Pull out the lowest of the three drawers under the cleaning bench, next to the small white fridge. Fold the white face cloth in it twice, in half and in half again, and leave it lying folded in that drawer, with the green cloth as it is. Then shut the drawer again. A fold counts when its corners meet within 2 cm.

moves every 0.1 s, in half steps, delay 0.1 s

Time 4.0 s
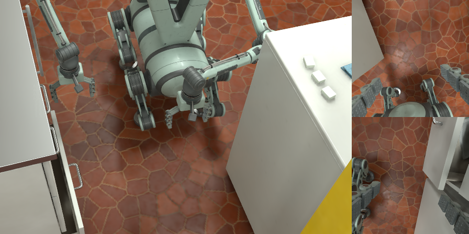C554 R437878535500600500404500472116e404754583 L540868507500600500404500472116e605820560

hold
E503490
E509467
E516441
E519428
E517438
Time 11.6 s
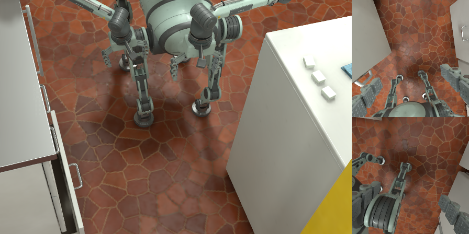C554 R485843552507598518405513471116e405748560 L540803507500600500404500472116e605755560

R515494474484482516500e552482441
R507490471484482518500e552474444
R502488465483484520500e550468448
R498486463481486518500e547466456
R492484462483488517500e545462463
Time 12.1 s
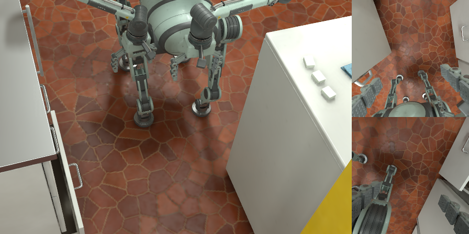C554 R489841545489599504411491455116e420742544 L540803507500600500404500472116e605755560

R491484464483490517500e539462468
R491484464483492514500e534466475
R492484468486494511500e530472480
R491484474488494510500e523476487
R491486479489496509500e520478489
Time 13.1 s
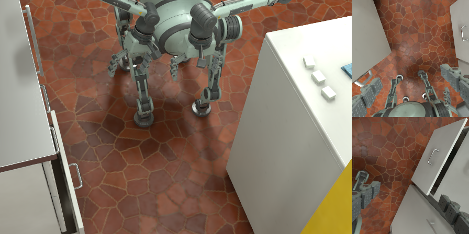C554 R485834531471594480421465449116e433730535 L540803507500600500404500472116e605755560

R500502500 L500502500
R500506500 L500506500
R500514500e502512499 L500514500e500512500
R500524500e502524499 L500524500e500524500
R500532500e500534500 L500532500e500534500
R501540502e500538500 L500538500e500538500
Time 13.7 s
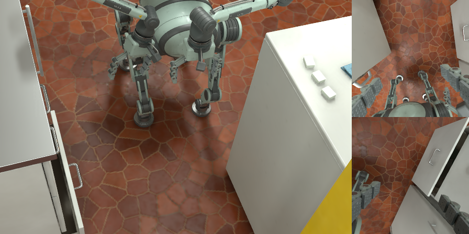C554 R485839531471594480421465450116e433733534 L540807507500600500404500472116e605758560

R500548500e502544499 L500546500e501542502
R500548500e503544497 L500550500e501544502
R500544500e502542499 L500546500e500544500
R500542500e500544500 L500544500e500544500
R500542500e498544501 L500540500e500542500
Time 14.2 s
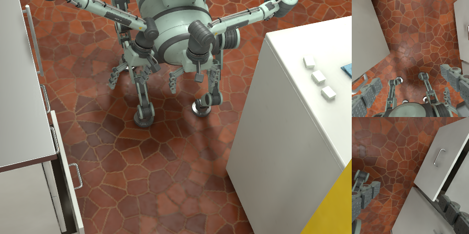C554 R485851531471594480421465450116e434744534 L540820507500600500404500472116e605770560

R500542500e500542500 L500540500e500540500
R500538500e500538500 L500538500e500538500
R500536500e500538500 L500536500e500538500
R500536500e500538500 L500536500e500538500
R500536500e500536500 L500536500e500536500
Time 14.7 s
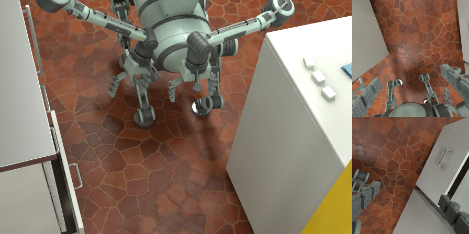C554 R485863531471594480421465449116e434756534 L540831507500600500404500472116e605781560

R500536500e500536500 L500536500e500536500
R500536500e500536500 L500536500e500536500
R500536500e500538500 L500538500e500536500
R500536500e500536500 L500536500e500536500
R500536500e500536500 L500536500e500536500
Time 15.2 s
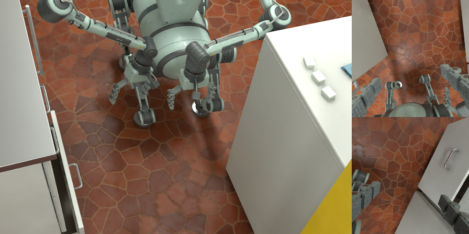C554 R485873531471594480421465449116e433766534 L540841507500600500404500472116e605791560

R500534500e500536500 L500534500e500536500
R500534500e500536500 L500534500e500534500
R500534500e500534500 L500534500e500534500
R500536500e502534499 L500536500e500536500
R501536502e500536500 L500536500e500536500
